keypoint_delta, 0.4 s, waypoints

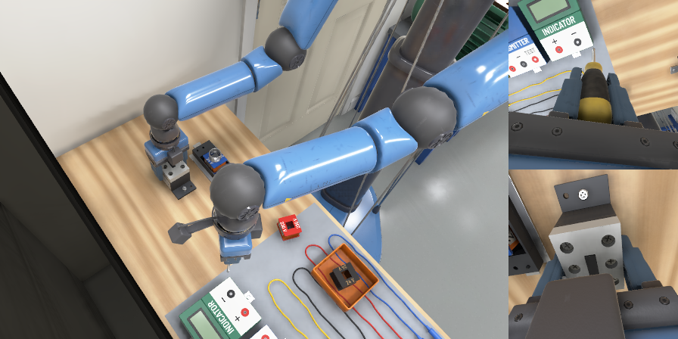R -139 873 539, 0 100 0, -77 0 -63, 62. L 20 684 252, 0 100 0, -13 0 99, 30. Base. Camera 911, 8 85 53, 100 -9 0

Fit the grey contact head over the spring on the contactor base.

R500493500492500493508500506 L500500500504499471496499529 B500500500
